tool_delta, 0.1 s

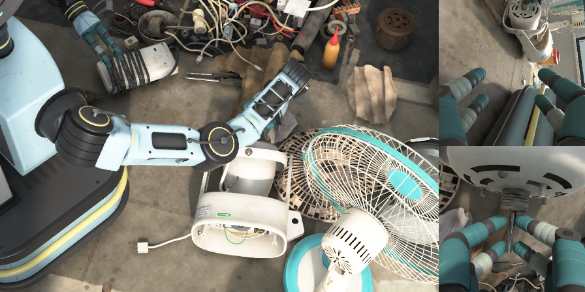R 145 1493 1070, -35 93 6, -92 -33 -20, 8, tips 19 -13 129, 19 11 128, -19 9 128, -19 -13 129. L -227 1437 1233, 64 41 -65, 5 -87 -50, 59, tips 18 38 131, 19 -38 131, -19 -38 131, -19 38 131. Camera 1629, 3 83 55, 100 -4 0

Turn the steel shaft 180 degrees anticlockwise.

R501499500513500519517t500494502i500510503m500512504r500492503 L500500500500500500501t500500500i500500500m500499500r500500500
